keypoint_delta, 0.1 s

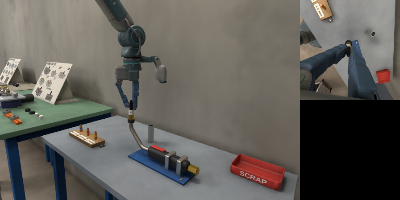R -62 185 696, 2 100 0, 97 -2 22, 10. Camera 369, 1 22 97, 100 -2 0

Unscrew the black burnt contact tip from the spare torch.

R499499503512500493484501507
